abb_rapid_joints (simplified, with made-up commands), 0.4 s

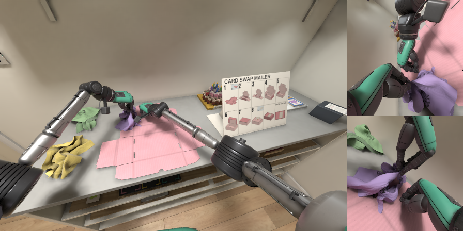R joints 63 0 -58 50 31 -32 16, 690 107 17, 29 19 -94, 79 51 35, 0, tips 14 50 121, 22 52 126, 5 52 124, -12 51 122, -28 53 109. L joints 60 29 -35 70 63 -65 -55, 680 182 86, 34 10 -94, -41 91 -5, 0, tips 21 -45 123, 23 -57 127, 5 -41 121, -13 -47 122, -27 -49 109. Torso joints 230. Base. Head -6 33. Camera 149 -9 489, 75 -8 -66, -10 -99 1
T_ROB_R: MoveAbsJ [63.5,-0.5,-58.1,50.0,31.2,-32.0,15.7], v10, fine, tool0;
T_ROB_R: g_MoveTo 0.0;
T_ROB_R: Set_thumb [13.8,50.4,121.4];
T_ROB_R: Set_index [21.8,52.0,125.9];
T_ROB_R: Set_middle [4.5,51.5,124.1];
T_ROB_R: Set_ring [-12.4,51.0,121.9];
T_ROB_R: Set_little [-28.0,53.1,109.5];
T_ROB_L: MoveAbsJ [59.7,28.5,-34.8,70.1,63.5,-64.5,-55.0], v10, fine, tool0;
T_ROB_L: g_MoveTo 0.0;
T_ROB_L: Set_thumb [21.2,-44.8,123.5];
T_ROB_L: Set_index [23.2,-57.1,127.5];
T_ROB_L: Set_middle [5.0,-40.6,121.0];
T_ROB_L: Set_ring [-12.5,-47.4,121.9];
T_ROB_L: Set_little [-27.2,-49.2,109.4];
Set_torso [230.0];
Set_base [0.0,0.0,0.0];
Set_head [-5.8,33.2];

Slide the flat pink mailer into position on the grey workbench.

T_ROB_R: MoveAbsJ [63.0,-2.1,-59.2,45.5,31.7,-31.4,14.3], v60, fine, tool0;
T_ROB_R: Set_thumb [21.0,82.1,100.2];
T_ROB_R: Set_index [18.9,27.9,112.8];
T_ROB_R: Set_middle [4.8,41.8,118.7];
T_ROB_R: Set_ring [-12.4,50.9,122.0];
T_ROB_R: Set_little [-27.1,53.8,109.4];
T_ROB_L: MoveAbsJ [60.9,28.6,-34.4,70.5,63.8,-65.6,-54.3], v40, fine, tool0;
T_ROB_L: Set_thumb [21.7,-82.7,99.3];
T_ROB_L: Set_index [17.5,-23.8,111.4];
T_ROB_L: Set_middle [4.9,-37.4,119.5];
T_ROB_L: Set_little [-27.1,-49.2,109.4];
Set_head [-5.7,33.2];
